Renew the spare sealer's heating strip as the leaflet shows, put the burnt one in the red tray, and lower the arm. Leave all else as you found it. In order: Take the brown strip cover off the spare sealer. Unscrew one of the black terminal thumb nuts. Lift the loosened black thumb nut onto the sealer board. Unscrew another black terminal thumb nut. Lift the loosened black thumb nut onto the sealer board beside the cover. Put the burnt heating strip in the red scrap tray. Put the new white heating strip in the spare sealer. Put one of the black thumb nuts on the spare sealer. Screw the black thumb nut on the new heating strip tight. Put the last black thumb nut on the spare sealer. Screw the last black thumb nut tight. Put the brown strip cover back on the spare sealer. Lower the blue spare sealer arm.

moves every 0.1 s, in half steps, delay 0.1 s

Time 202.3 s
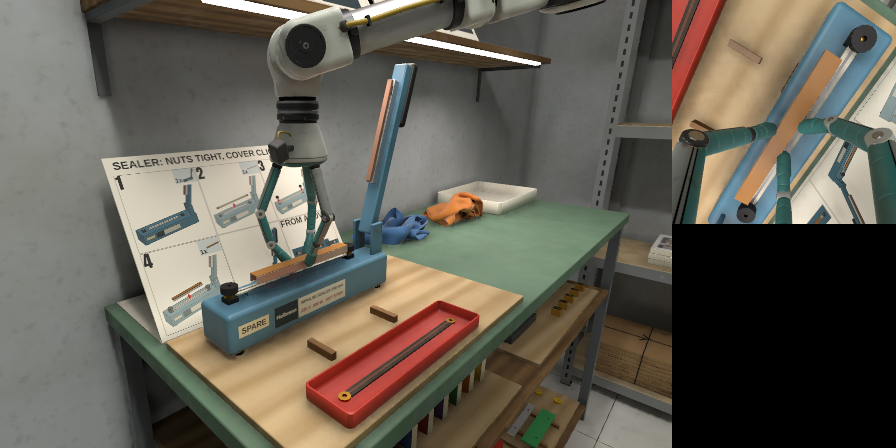C517 R488561398500600500430500571027t500485701i519511699m481511699e576462387

R492504506
R484508513
R481510517
R484508513
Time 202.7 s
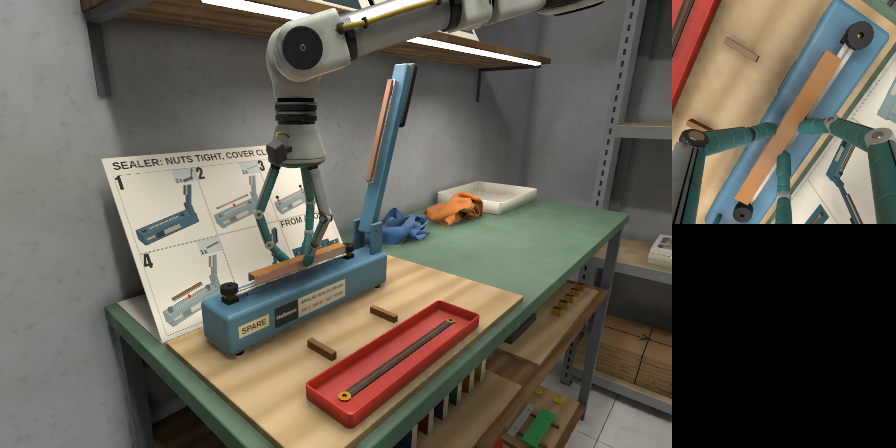C517 R486562399500600500430500571027t500485701i519511699m481511699e574462387

R492504506
R496502502
R499502498
hold
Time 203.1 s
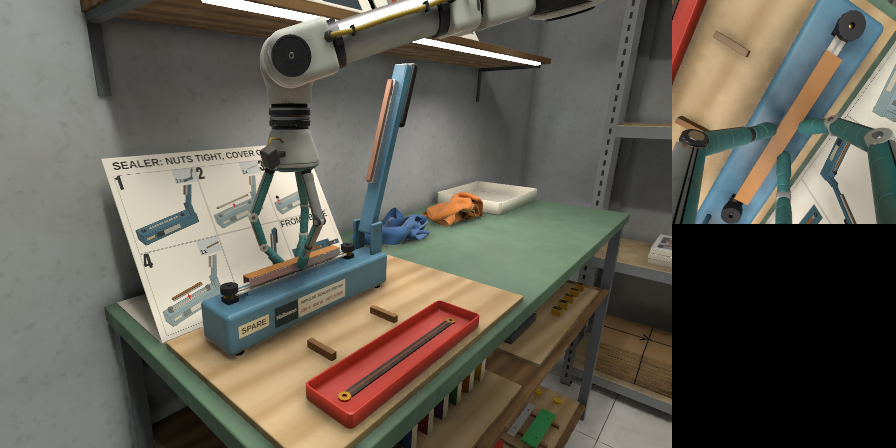C517 R484563401500600499430500571027t500485701i519511699m481511699e572464386

hold
hold
R500496496500502500500
R502494495
R500496496
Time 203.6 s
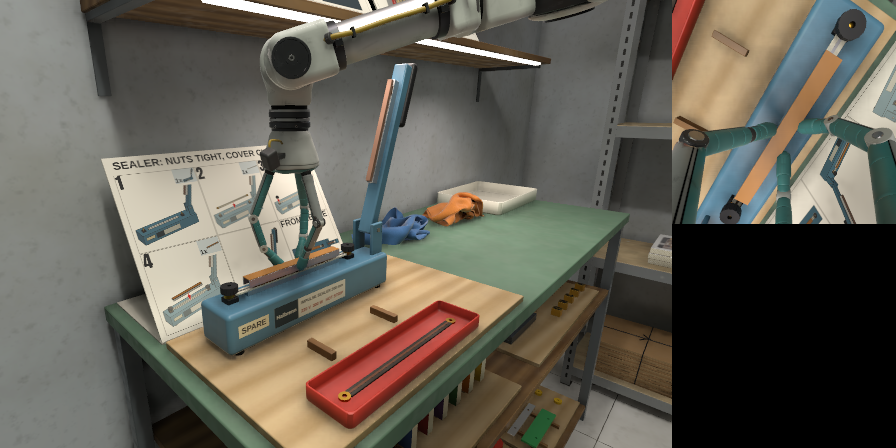C517 R484564401500600500430500571027t500485701i519511699m481511699e572464386

hold
hold
R501500497
R501500497
R501502497
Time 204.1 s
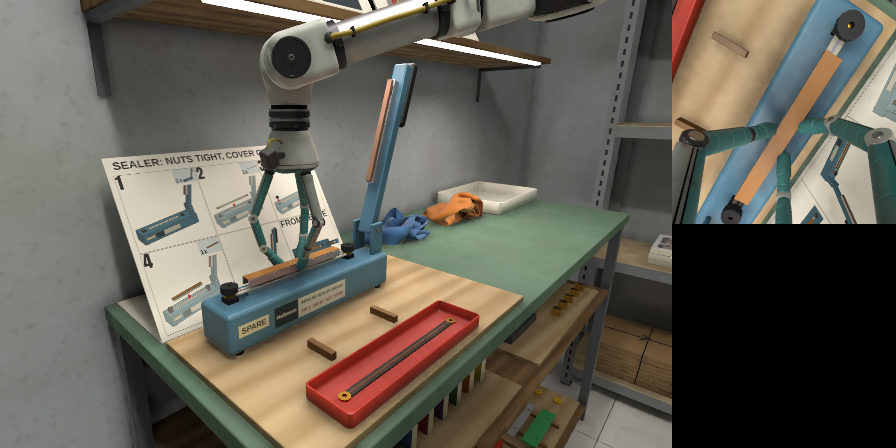C517 R484564401500600499430500572027t500485701i519511699m481511699e572464386

R501504497
R498506496
R498508496
R500510496
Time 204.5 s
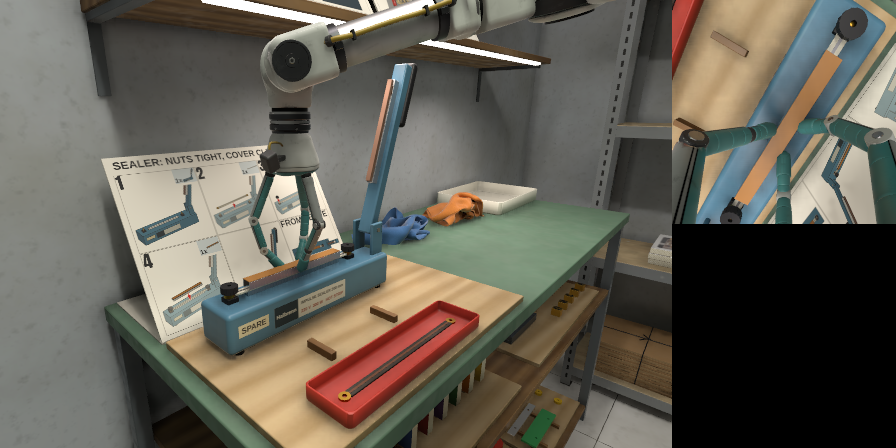C517 R484565401500600499430500572027t500485701i519511699m481511699e571465386

R501510497
R501506497
hold
hold
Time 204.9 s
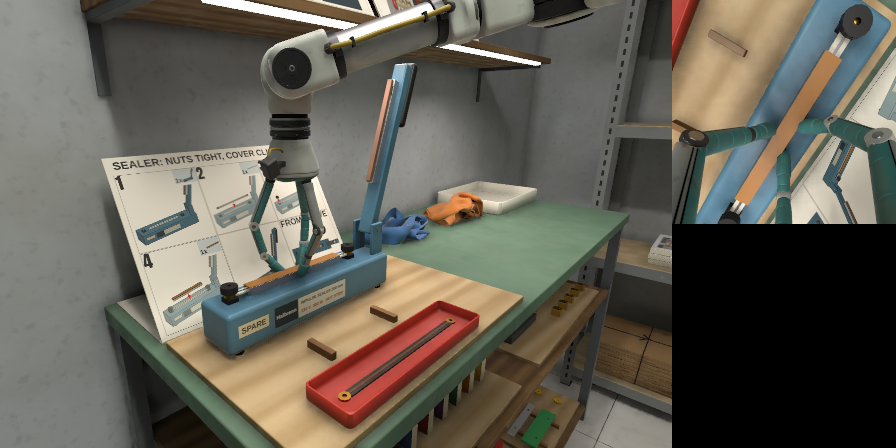C517 R484567401500600499430500572027t500485701i519511699m481511699e571466386

hold
Rt500503499i500499500m501500500
Rt500501500i500500501m501500500
R501494497t500499500i501500500m499500500
R501492497t500498500i502500500m498500500
R500486496t500498500i503501500m497500500
R502482495i502501500
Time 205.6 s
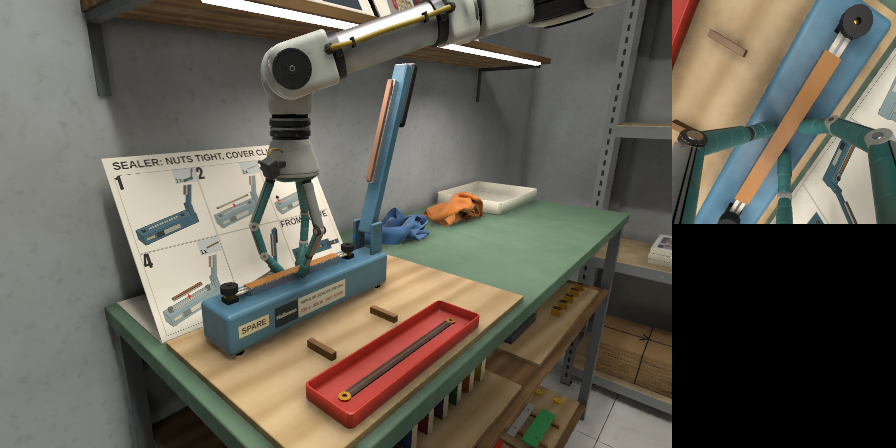C517 R484567401500600499430500572031t500483701i520512700m479512700e571466386

R502480495m499500500
R503482497502502499500t500498500i500499500
R503486497t500496499i498499500m501500500
Rt500497499i497498500m503499500
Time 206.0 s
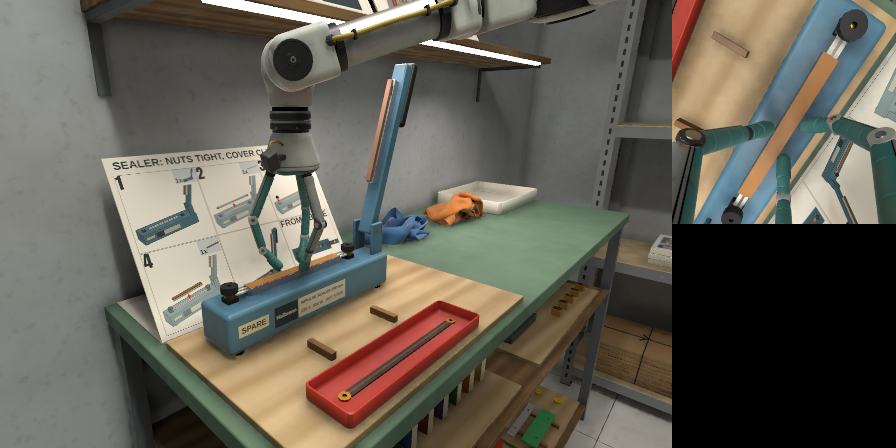C517 R485564401500600500431500572033t500482701i522513700m478512700e572465386

Rt500499499i496498500m504498500
hold
Rm502499500
hold
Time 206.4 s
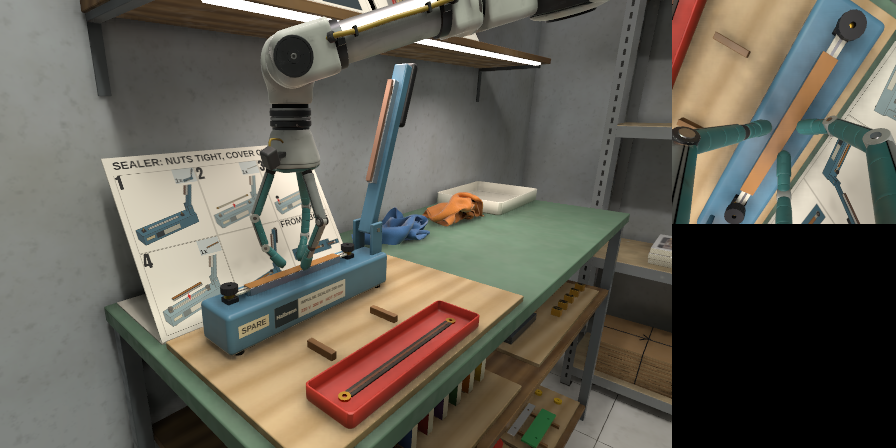C517 R485563401500600500431500572029t500479700i518510700m482510700e572464386

Rt500506500i495497500m505497500
Rt500512500i490494500m509495500
Rt500504498i495497498m505497498
Rt500513496i484490494m516491494
Rt500503500i498498500m503498500
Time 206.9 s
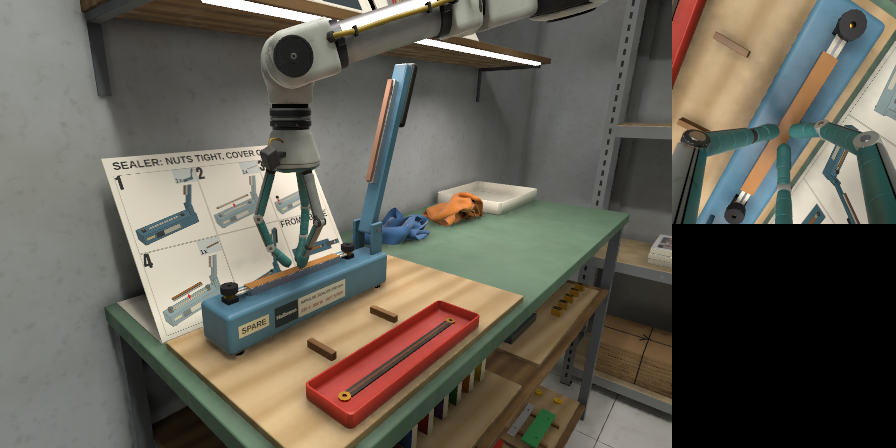C517 R485563401500600500431500572011t500487699i510506699m490506698e572464386

Rt500505499i494496498m506497498
Rt500506498i491495497m508496497
Rt500501500i499500500m501500500
R500502496t500502500i497499500m503499500
R498508496t500501500i498499500m501500500
R498514496t500498501i502502501m498501501
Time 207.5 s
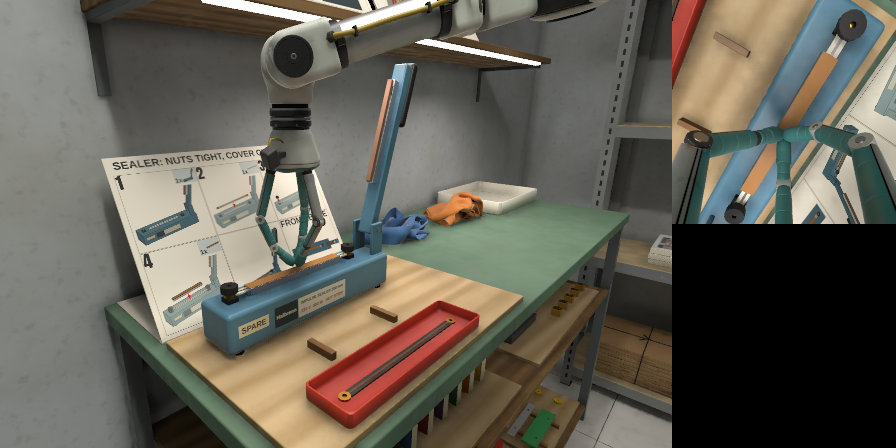C517 R485564401500600500431500572000t500493698i505503698m494503698e572464386

R499516498
R501516497m498501501
R501522497i500500501m500500501
R501524497t500504499i494496498m506497498
